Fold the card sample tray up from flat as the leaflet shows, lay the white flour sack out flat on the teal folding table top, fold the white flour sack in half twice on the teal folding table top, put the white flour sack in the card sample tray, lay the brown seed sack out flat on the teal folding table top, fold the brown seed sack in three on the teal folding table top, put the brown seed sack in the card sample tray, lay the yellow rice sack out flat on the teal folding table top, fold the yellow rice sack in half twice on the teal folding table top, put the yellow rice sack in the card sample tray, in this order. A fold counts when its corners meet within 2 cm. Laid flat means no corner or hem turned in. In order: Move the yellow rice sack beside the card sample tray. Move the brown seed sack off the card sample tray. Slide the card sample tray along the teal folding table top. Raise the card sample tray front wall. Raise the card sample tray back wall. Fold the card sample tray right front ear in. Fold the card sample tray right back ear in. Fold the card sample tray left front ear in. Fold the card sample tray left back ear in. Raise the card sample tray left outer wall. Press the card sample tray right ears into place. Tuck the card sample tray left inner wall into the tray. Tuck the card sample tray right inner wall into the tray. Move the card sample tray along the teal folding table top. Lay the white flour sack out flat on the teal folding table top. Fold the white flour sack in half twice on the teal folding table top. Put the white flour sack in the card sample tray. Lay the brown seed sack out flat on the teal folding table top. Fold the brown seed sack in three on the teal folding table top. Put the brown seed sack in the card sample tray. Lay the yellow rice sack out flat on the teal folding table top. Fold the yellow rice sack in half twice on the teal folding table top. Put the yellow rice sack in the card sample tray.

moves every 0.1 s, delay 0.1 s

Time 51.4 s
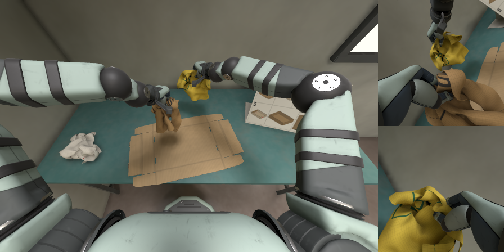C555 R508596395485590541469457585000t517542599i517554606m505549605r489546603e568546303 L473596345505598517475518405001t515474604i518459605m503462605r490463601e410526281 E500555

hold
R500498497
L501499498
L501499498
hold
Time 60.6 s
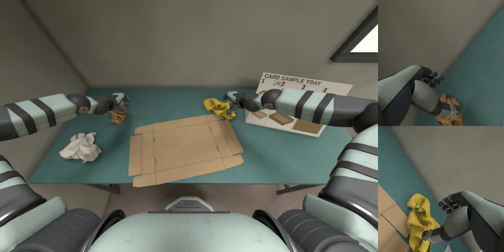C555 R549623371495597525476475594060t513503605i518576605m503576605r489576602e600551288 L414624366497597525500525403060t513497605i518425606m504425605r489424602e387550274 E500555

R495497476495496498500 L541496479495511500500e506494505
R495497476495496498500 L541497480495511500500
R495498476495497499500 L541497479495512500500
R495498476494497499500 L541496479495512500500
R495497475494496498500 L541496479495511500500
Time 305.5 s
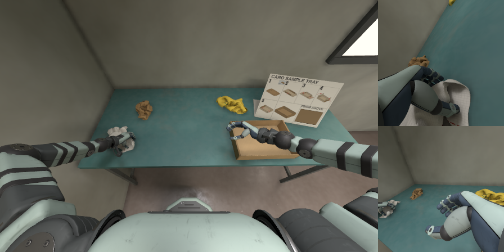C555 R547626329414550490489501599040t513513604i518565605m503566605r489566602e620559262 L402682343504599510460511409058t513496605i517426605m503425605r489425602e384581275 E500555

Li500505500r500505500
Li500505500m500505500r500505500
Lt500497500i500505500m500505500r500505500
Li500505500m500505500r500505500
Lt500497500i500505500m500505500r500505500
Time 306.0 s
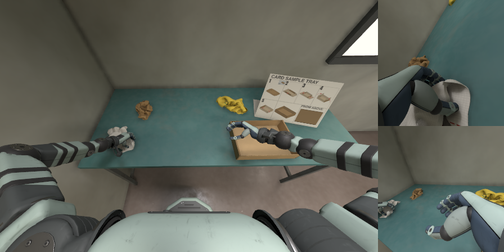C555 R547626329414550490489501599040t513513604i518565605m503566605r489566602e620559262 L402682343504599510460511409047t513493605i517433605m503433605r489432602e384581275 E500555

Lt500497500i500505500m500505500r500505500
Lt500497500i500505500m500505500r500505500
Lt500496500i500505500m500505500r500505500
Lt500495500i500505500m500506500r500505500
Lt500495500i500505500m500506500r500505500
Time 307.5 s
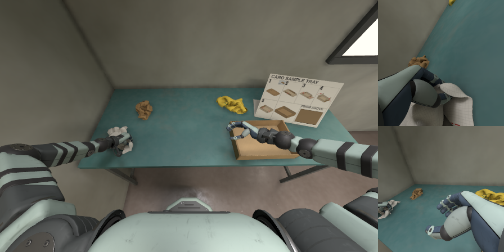C555 R547626329414550490489501599040t513513604i518565605m503566605r489566602e620559262 L402682343504599510460511409002t513471605i517455606m503458606r489455602e384581275 E500555

Lt499495500r501506500
Lt500494499
Lt500489497i499506498m501504498
Lt503472487i498516492m502509494
Lt506460475i497524486m502514491
Lt507457470i497527483m503515490
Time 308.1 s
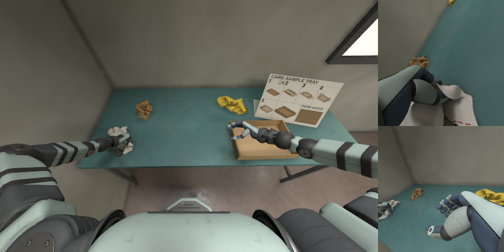C555 R547626329414550490489501599040t513513604i518565605m503566605r489566602e620559262 L402682343504599510460511409000t513470605i517458605m503460606r490462603e384580275 E500555

Lt507459472
Li496527484
hold
hold
Li496527483
L500495499
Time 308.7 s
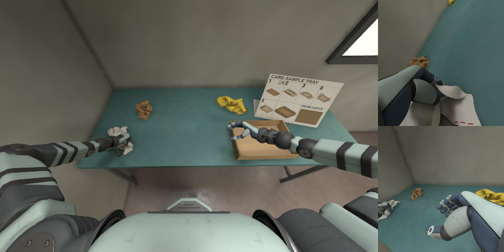C555 R547626329414550490489501599040t513513604i518565605m503566605r489566602e620559262 L402682343504599510460511409000t513467604i518459605m503462606r490462603e384580275 E500555

R503501499500500504500 L503474500499500498500
R506502499500500508500 L506452500498500496500e486472482
R507503499500500509500 L509441499498501496500e485470475
R507503498499500509500 L509440498498501496500
R506503499499500510500 L509440499498501496500i496526484
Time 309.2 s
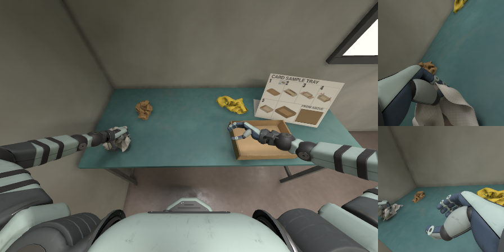C555 R548626329410542490489500599040t513513604i518565605m503566605r489566602e620562262 L405665343509599508460511409000t512466604i518459605m503462605r490462603e379570268 E500555

R504503500499500510500 L510442500498501496500t507461473
R502503500499501509500 L513443500497501495500
R500502500499501508500 L516443499497501495500
R498502500500501508500 L520444498497501496500
R496501500500501507500 L524445498496501496500
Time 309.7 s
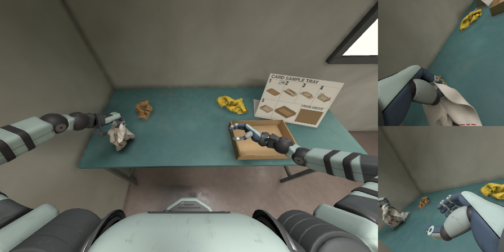C555 R550628329404526490490500599040t513513604i518565605m503566605r489566602e620569264 L412634343518598504460511409000t512465603i518459605m503462605r490462603e376560257 E500555

R495501501500501506500 L526448498495502495500e506481504
R493500501500501507500 L528448498496502495500e507481505
R492500501499501507500 L529448498496502496500e509478507
R492500500499502507500 L528449497496502495500e511477508
R491500500500502507500 L529448497496502495500
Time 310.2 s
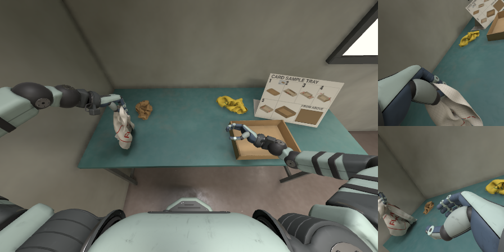C555 R547628330401513491491500600040t513513604i518565605m503566605r489566602e618574269 L426605342526596496458508410000t512464603i518460605m503462605r490462603e379549258 E500555

R491500500500501506500 L529448498496501495500
R491500501500501506500 L529448498496501495500
R492501501500501507500 L528449498496502496500
R492500501499501507500 L528449497496502496500
R491500501499502506500 L528449497496501495500
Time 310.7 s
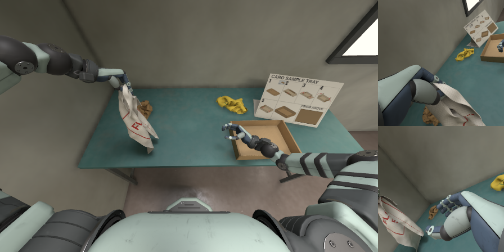C555 R542628331400501493493499600040t513513604i518565605m503566605r489566602e614581274 L442577342534593488456505410000t512464603i518460605m503462605r490462603e386535261 E500555

R491500501500502506500 L528449497496501495500
R491500501500501507500 L528449498496502495500
R491500501500501507500 L528450498496502495500
R491500501500501506500 L529449498497502495500
R491500500499501506500 L528449498497501495500
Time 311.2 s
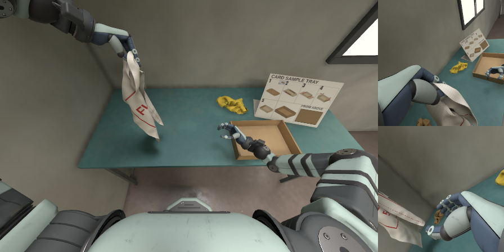C555 R537628332401488496496500600040t513513604i518565605m503566605r489566602e611587278 L458548341542588480454502411000t512464603i518460605m503462605r490462603e399523265 E500555

R491500500499501507500 L528449497496501495500
R491500501500501507500 L528449497496502495500
R492501501500501506500 L526454498496501496500
R495500500500501503500 L516472498
L505491498500500499500
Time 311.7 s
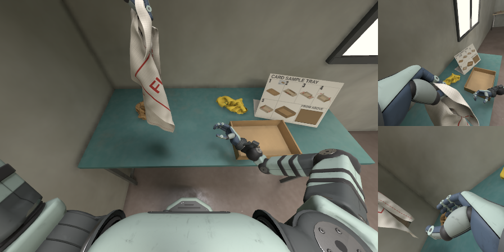C555 R532629333403477498498500600040t513513604i518565605m503566605r489566602e606594281 L474521341549583473452500412000t512464603i518460605m503462605r490462603e418513270 E500555

hold
L496500498
hold
hold
hold
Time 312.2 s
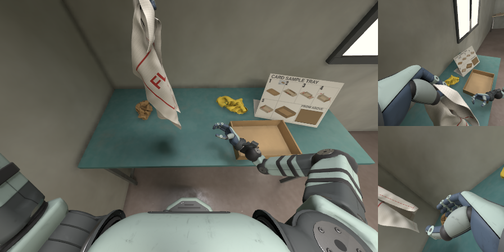C555 R532628333403476498498500600040t513513604i518565605m503566605r489566602e606594281 L475518341550582472452500412000t512464603i518460605m503462605r490462603e420512270 E500555

L499500498
hold
hold
hold
hold
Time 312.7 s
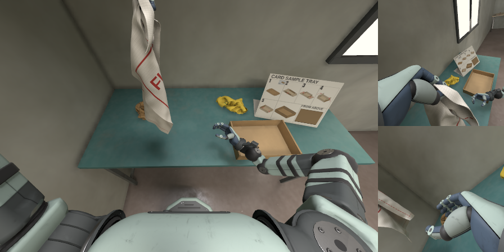C555 R532628333403476498498500600040t513513604i518565605m503566605r489566602e606594281 L475519340550582472452500412000t512464603i518460605m503462605r490462603e420512270 E500555

hold
hold
hold
hold
hold
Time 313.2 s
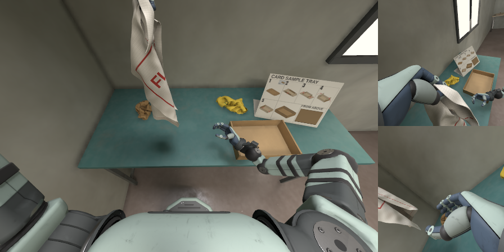C555 R532628333403476498498500600040t513513604i518565605m503566605r489566602e606594281 L475519340550582473452500412000t512464603i518460605m503462605r490462603e420512270 E500555

hold
hold
hold
hold
hold
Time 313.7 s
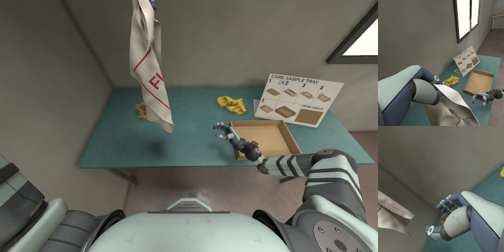C555 R532628333403476498498500600040t513513604i518565605m503566605r489566602e606594281 L475519340550582473452500412000t512464603i518460605m503462605r490462603e420512270 E500555

hold
hold
hold
hold
hold
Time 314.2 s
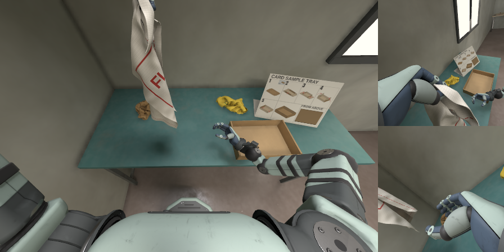C555 R532628333403476498498500600040t513513604i518565605m503566605r489566602e606594281 L475519340550582473452500412000t512464603i518460605m503462605r490462603e420512270 E500555

hold
hold
hold
hold
hold
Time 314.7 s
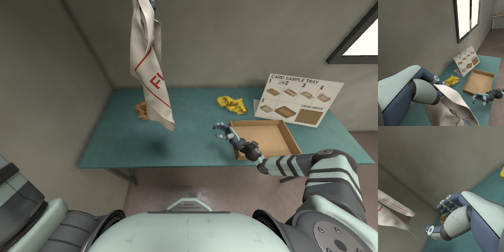C555 R532628333403476498498500600040t513513604i518565605m503566605r489566602e606594281 L475519340550582473452500412000t512464603i518460605m503462605r490462603e420512270 E500555

hold
hold
hold
hold
hold
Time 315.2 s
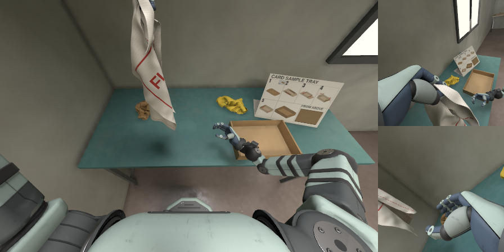C555 R532628333403476498498500600040t513513604i518565605m503566605r489566602e606594281 L475519340550582473452500412000t512464603i518460605m503462605r490462603e420512270 E500555

hold
hold
hold
hold
hold
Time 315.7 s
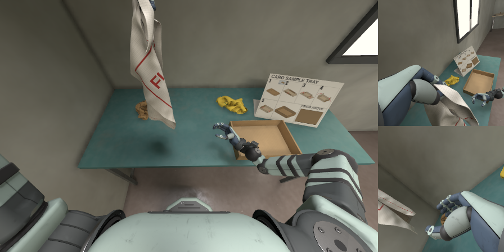C555 R532628333403476498498500600040t513513604i518565605m503566605r489566602e606594281 L475519340550582473452500412000t512464603i518460605m503462605r490462603e420512270 E500555

hold
hold
hold
hold
hold
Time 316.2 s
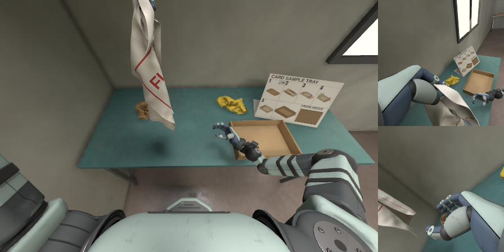C555 R532628333403476498498500600040t513513604i518565605m503566605r489566602e606594281 L475519340550582473452500412000t512464603i518460605m503462605r490462603e420512270 E500555

hold
hold
hold
hold
hold
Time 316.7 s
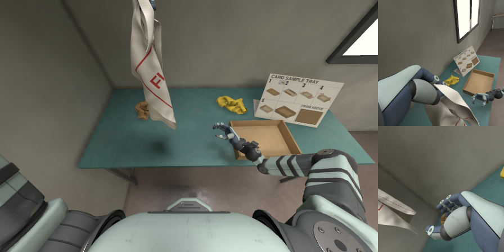C555 R532628333403476498498500600040t513513604i518565605m503566605r489566602e606594281 L475519340550582473452500412000t512464603i518460605m503462605r490462603e420512270 E500555

hold
hold
hold
hold
hold
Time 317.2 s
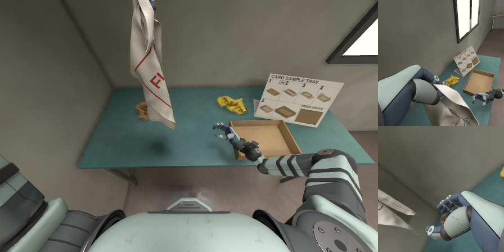C555 R532628333403476498498500600040t513513604i518565605m503566605r489566602e606594281 L475519340550582473452500412000t512464603i518460605m503462605r490462603e420512270 E500555

hold
hold
hold
hold
hold
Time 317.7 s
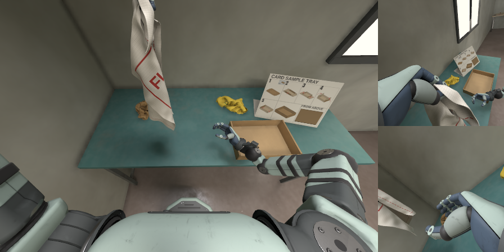C555 R532628333403476498498500600040t513513604i518565605m503566605r489566602e606594281 L475519340550582473452500412000t512464603i518460605m503462605r490462603e420512270 E500555

hold
hold
hold
hold
hold
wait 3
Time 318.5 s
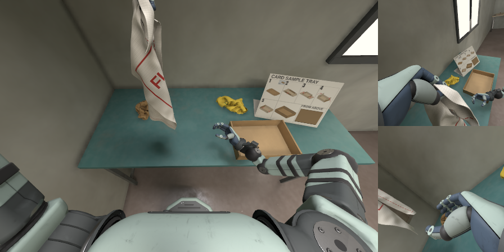C555 R532628333403476498498500600040t513513604i518565605m503566605r489566602e606594281 L475519340550582473452500412000t512464603i518460605m503462605r490462603e420512270 E500555

hold
hold
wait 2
Le499500499
Le497499496
hold
